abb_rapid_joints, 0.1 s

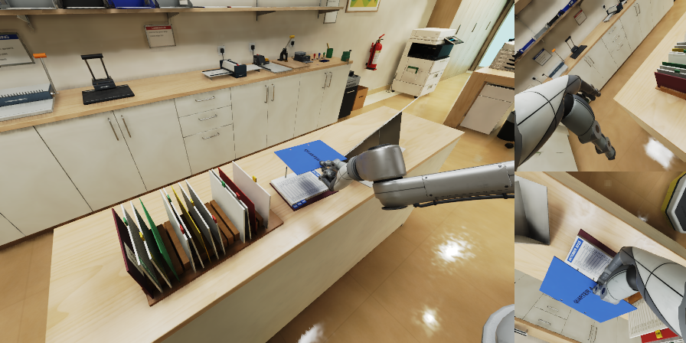R joints 70 92 -99 128 24 -32 -98, 639 -368 165, 97 21 -14, -14 0 -99, 0, tips 18 45 133, 18 56 135, 7 48 68, -11 46 60. L joints 0 84 45 129 91 -99 35, 429 499 378, 0 0 -100, -100 -1 0, 104, tips 9 10 133, 25 -112 135, 6 -113 135, -11 -113 131. Torso joints 735. Base. Head -14 38. Camera 137 -21 587, 76 -19 -62, -24 -97 0
T_ROB_R: MoveAbsJ [70.3,92.1,-98.6,128.0,23.8,-32.3,-97.8], vmax, fine, tool0;
T_ROB_R: g_MoveTo 0.0;
T_ROB_R: Set_thumb [17.8,45.3,133.0];
T_ROB_R: Set_index [18.0,56.2,135.4];
T_ROB_R: Set_middle [6.6,48.4,68.1];
T_ROB_R: Set_ring [-10.7,46.1,60.4];
T_ROB_L: MoveAbsJ [0.0,84.3,45.1,128.7,91.3,-99.1,35.3], vmax, fine, tool0;
T_ROB_L: g_MoveTo 103.7;
T_ROB_L: Set_thumb [8.8,10.0,133.1];
T_ROB_L: Set_index [24.9,-112.4,134.9];
T_ROB_L: Set_middle [6.5,-112.6,135.3];
T_ROB_L: Set_ring [-11.3,-113.2,131.3];
Set_torso [735.2];
Set_base [0.0,0.0,0.0];
Set_head [-13.9,37.9];

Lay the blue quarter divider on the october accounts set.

T_ROB_R: MoveAbsJ [58.5,90.1,-95.0,122.5,6.9,-27.3,-90.2], vmax, fine, tool0;
T_ROB_R: g_MoveTo 0.2;
T_ROB_R: Set_thumb [21.8,82.3,111.0];
T_ROB_R: Set_index [26.9,16.0,109.2];
T_ROB_R: Set_middle [6.6,48.3,68.0];
T_ROB_R: Set_ring [-10.7,46.1,60.3];
T_ROB_L: MoveAbsJ [-0.1,84.2,45.1,128.7,91.3,-99.1,35.3], vmax, fine, tool0;
